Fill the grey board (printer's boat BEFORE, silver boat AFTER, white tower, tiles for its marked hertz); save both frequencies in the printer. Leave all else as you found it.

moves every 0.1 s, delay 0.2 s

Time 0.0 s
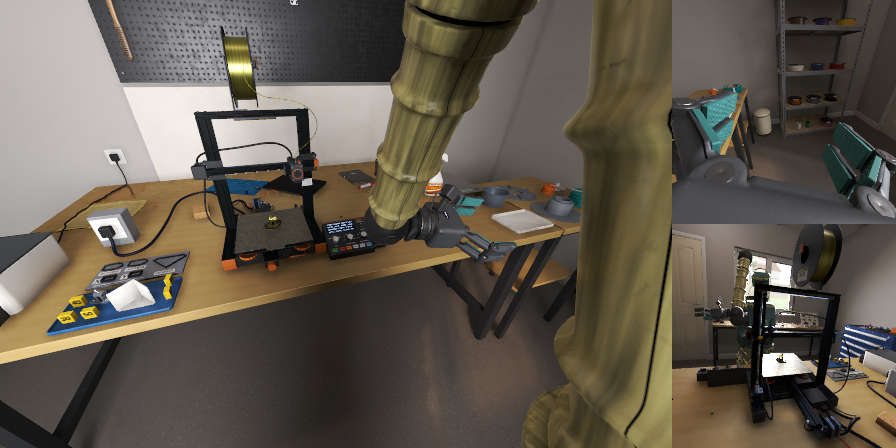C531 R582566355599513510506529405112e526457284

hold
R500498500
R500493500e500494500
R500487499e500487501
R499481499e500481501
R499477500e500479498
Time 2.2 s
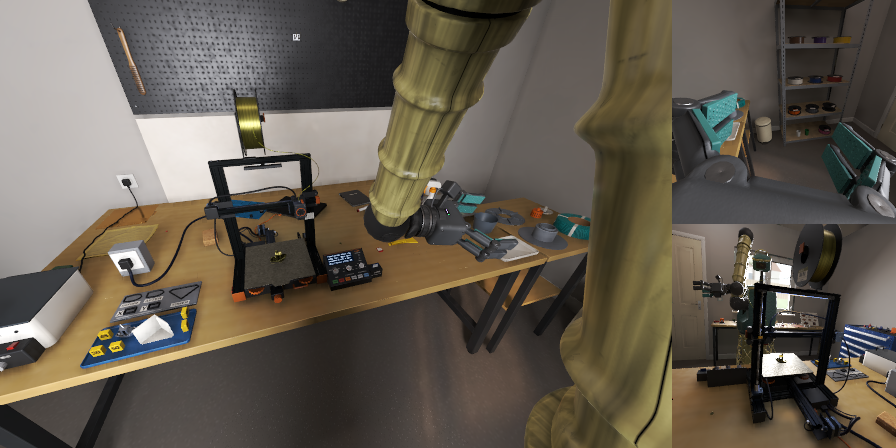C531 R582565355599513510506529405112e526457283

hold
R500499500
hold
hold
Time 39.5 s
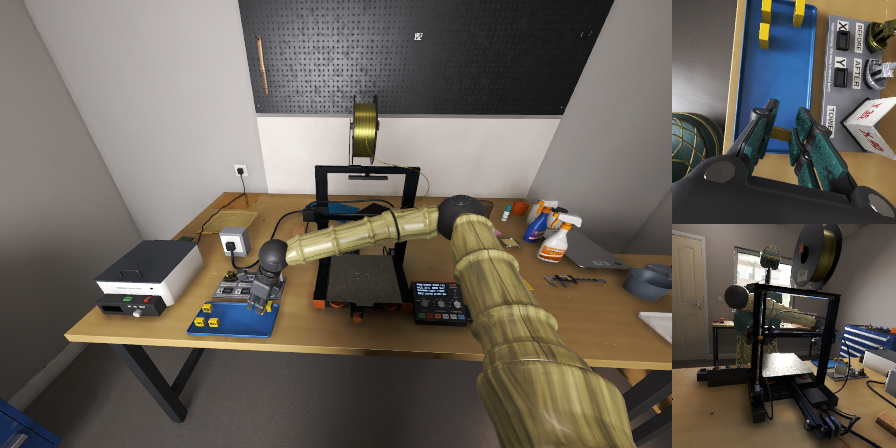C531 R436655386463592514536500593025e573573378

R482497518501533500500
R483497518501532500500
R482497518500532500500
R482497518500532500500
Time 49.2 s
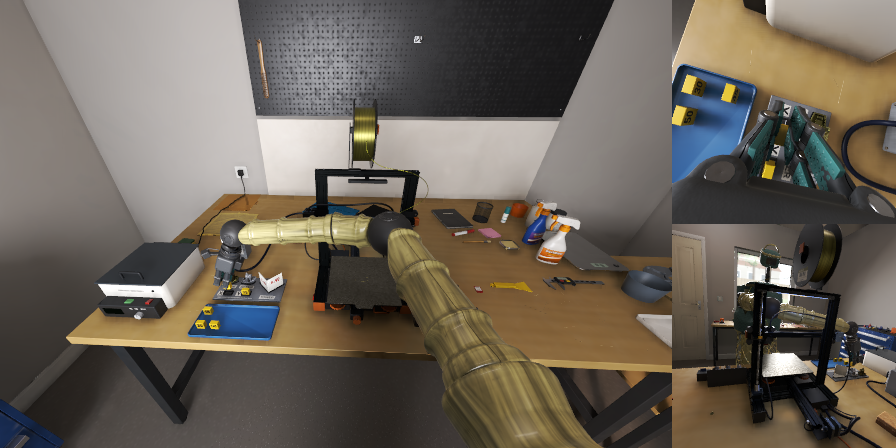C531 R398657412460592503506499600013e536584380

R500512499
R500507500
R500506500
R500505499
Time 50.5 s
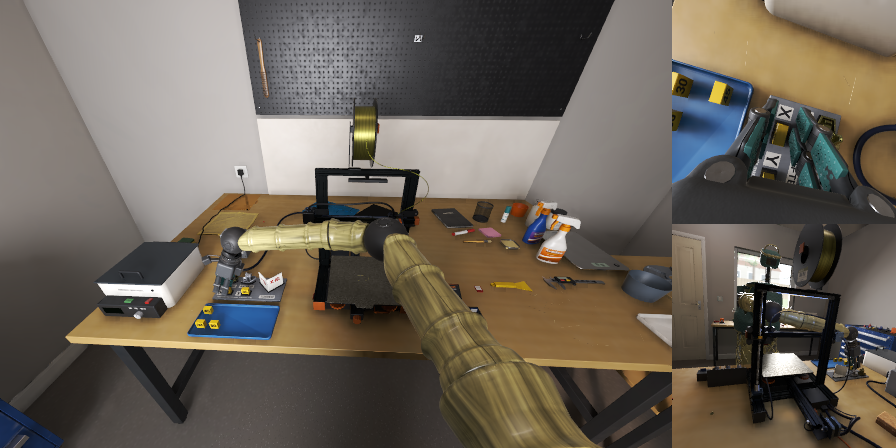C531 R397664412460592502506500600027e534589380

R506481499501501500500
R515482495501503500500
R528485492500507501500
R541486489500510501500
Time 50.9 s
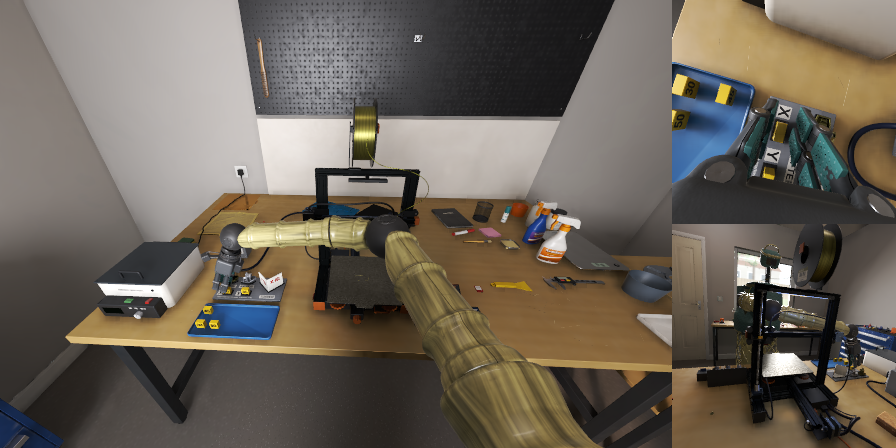C531 R398659412460592503506499600027e536586380

R551484486500512501500
R556482483499514500500
R557482483499514500500e559482495
R557483484500514500500e556487493
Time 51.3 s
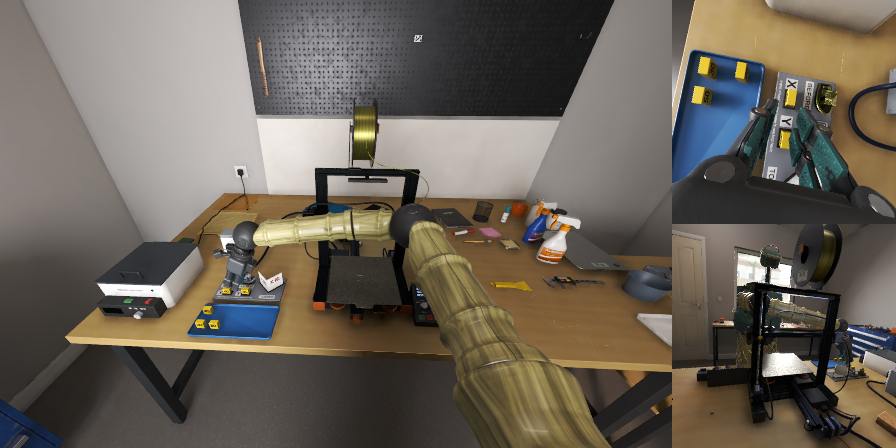C531 R417652406459591510522499597027e560576380

R558484484500514500500
R558482484499514500500
R558484483499514500500
R558484484500515500500
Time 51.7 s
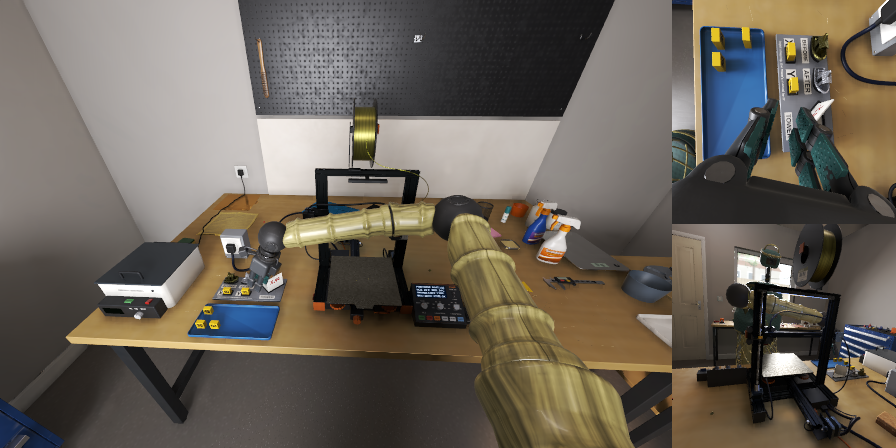C531 R441645399461590519542499591027e584571376

R559486485500515500500e554494479
R560488485499514500500e554498476
R561490487499514500500e554500473
R561492488500515500500e552501471
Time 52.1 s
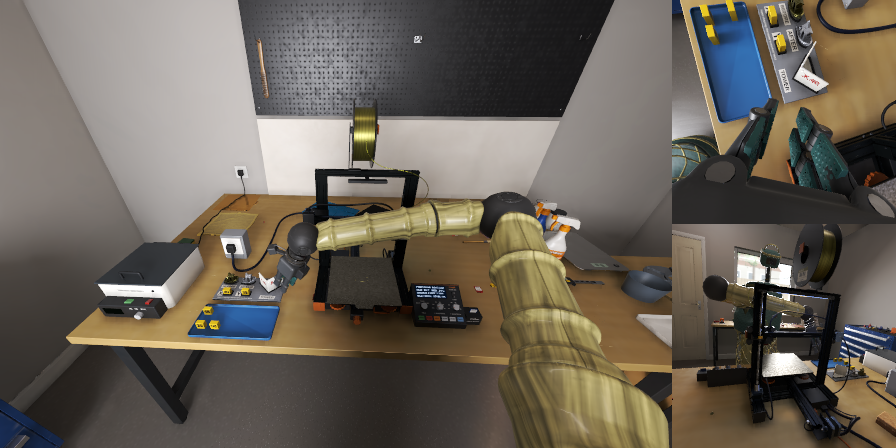C531 R466638392465590527561500579027e608567366

R561495489500515499500
R562498491500514499500
R563500492500514500500
R563500491500515500500
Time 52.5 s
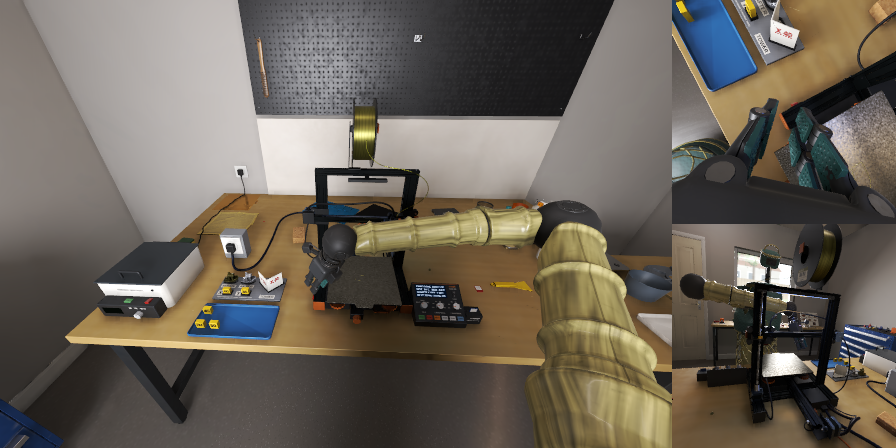C531 R489635387470590533575500567027e625568356

R563500491500515499500e549513455
R562500492500514499500
R563501492500514499500
R564500492501515499500
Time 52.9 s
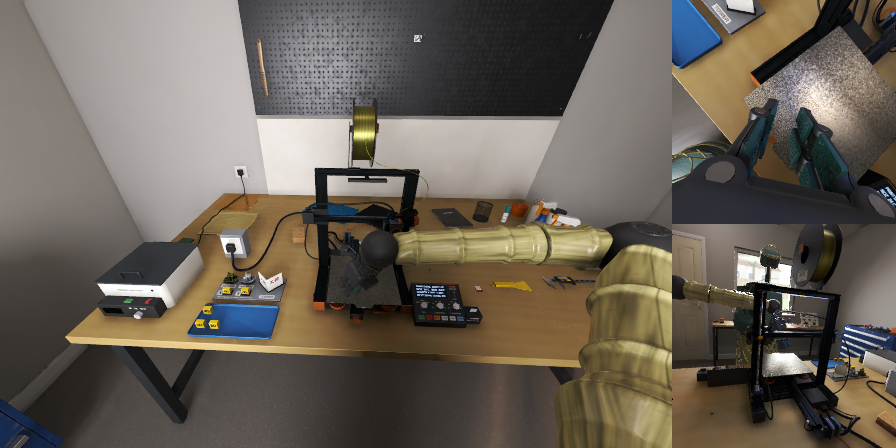C531 R519635382478589540588500547027e651573332

R562501491501515500500
R560502492500514500500
R559505492500514499500
R558509491500514499500
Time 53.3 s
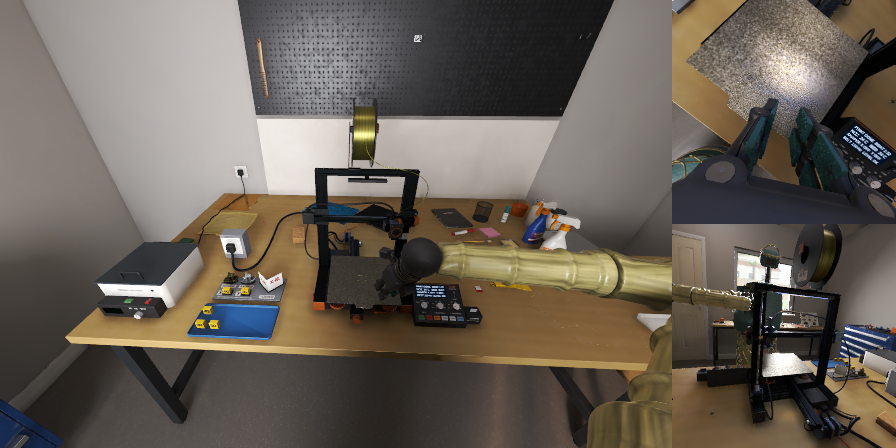C531 R545635378486589545596501528027e667579307

R556514491500514499500
R555518491500514500500
R550520492501512499500
R543519492501511499500
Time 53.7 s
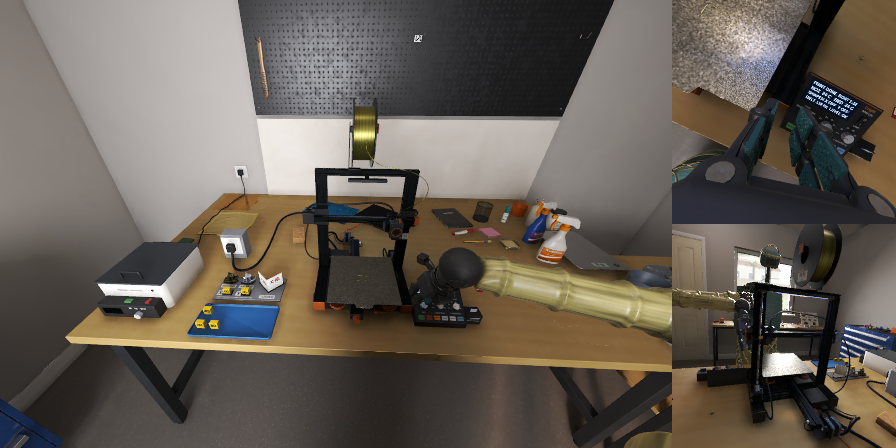C531 R570640374496588546600501508027e676586283

R531516494500508499500
R517513497500505499500e504499485
R507510499
R501508500
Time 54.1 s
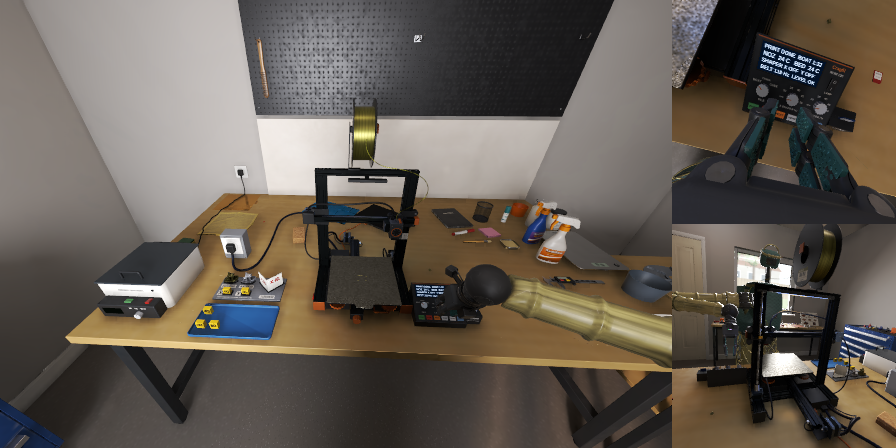C531 R586647371502588547600500494027e678589269

R499504500
R499502500500500500500
hold
hold
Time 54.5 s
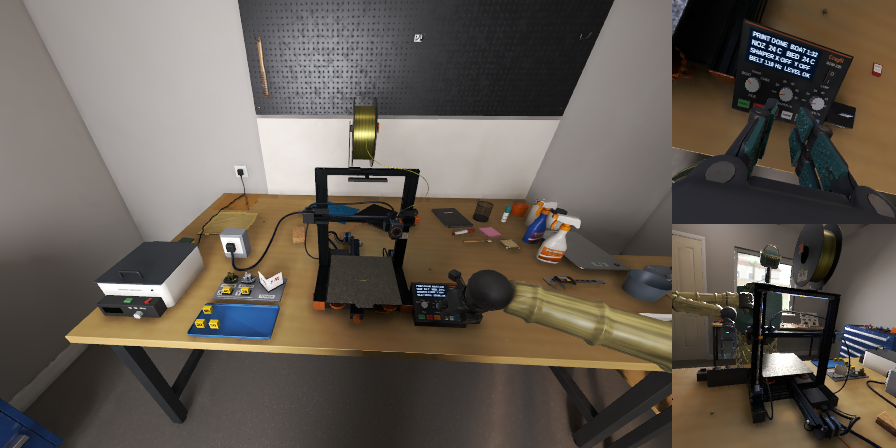C531 R587650371503588547600500493027e678588269

R499500501500493496508
R499500503500485492500
R499501506499476487500
R499502507499468483500
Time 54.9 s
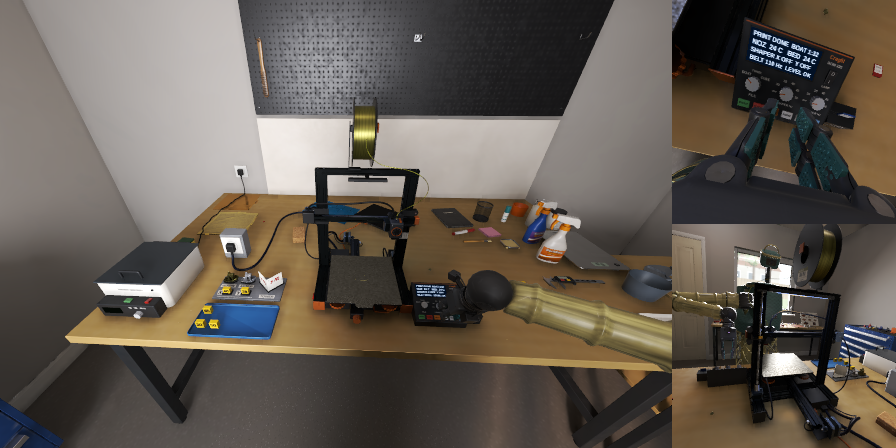C531 R587650371503588547600496500032e678587270

R499503508499464481500
R499502509499462480500
R499501509499461479500
R499502509499461479500
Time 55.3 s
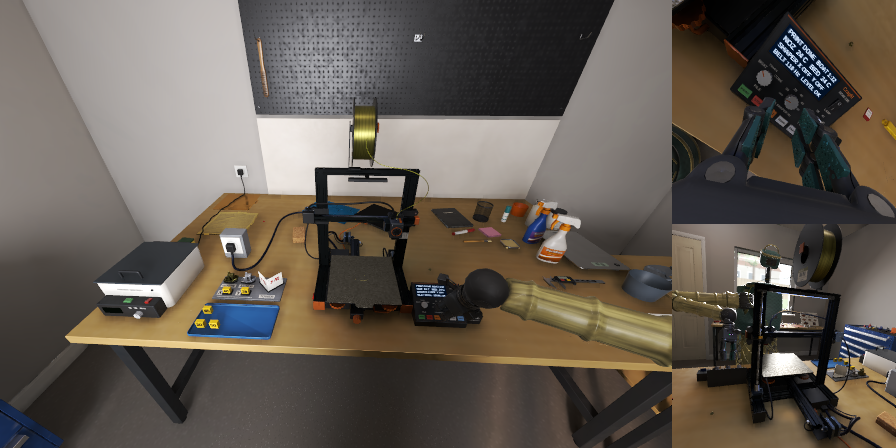C531 R587651374503588547589476539035e678586272

R499502508499462479500
R499502508499464480500
R499504508499470484500
R499506507499478489500
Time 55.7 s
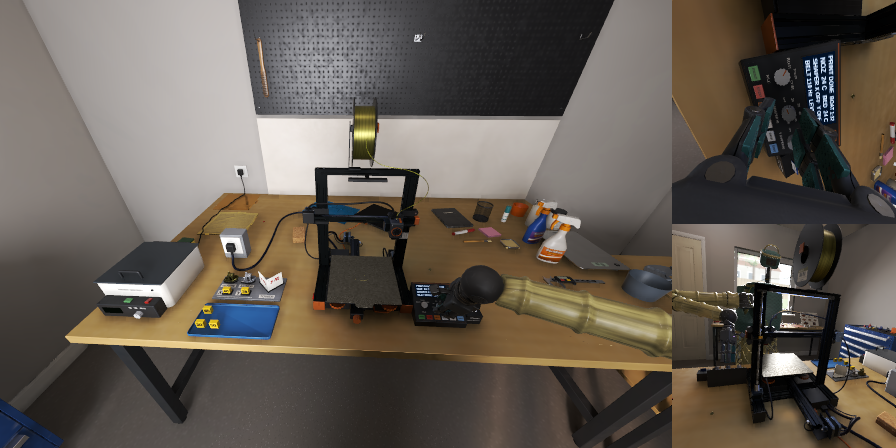C531 R587652378503588547536455582035e677585277

R500508506500488494500
R500509505500496497500
R499506503500499499500
hold
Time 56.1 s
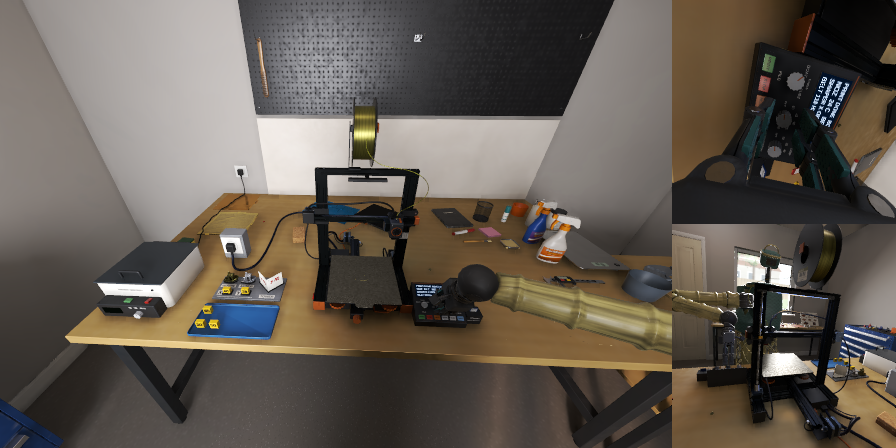C531 R587655381503588547506452588035e677584280

hold
hold
R500499500500500500477
hold
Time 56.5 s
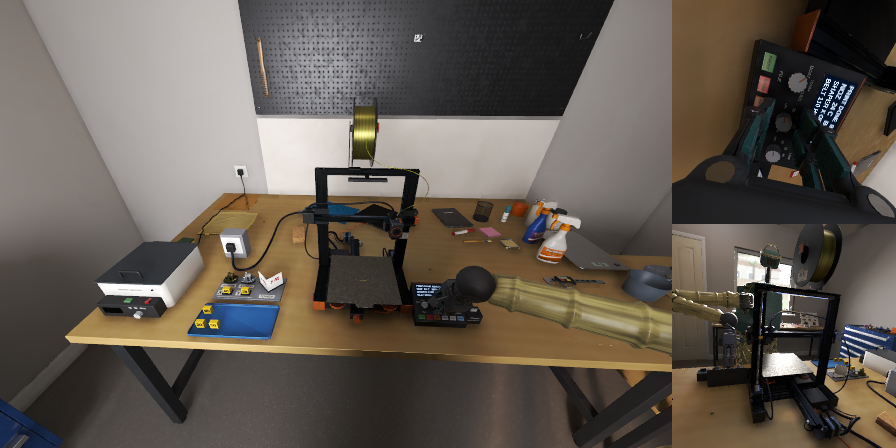C531 R587656382503588547505453588035e677584280

hold
hold
hold
hold
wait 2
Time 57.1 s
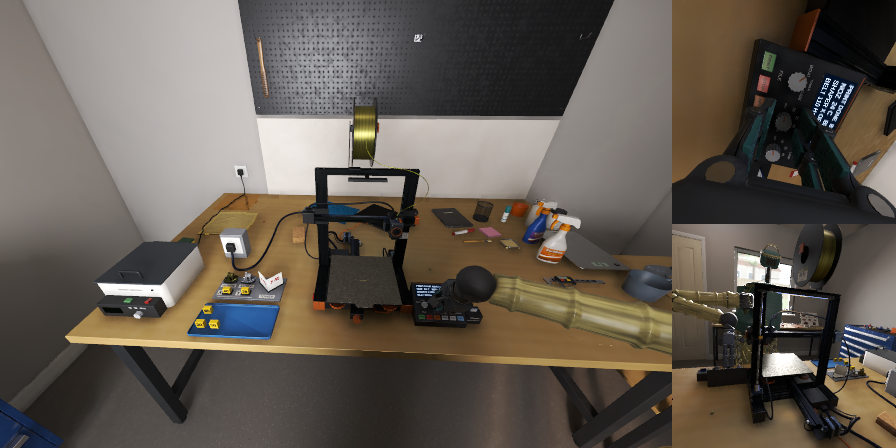C531 R587656382503588547505453588017e677584280

hold
R499500500500500500493
R499499500500504502504
R499499500500510506500
R499499500501519510500
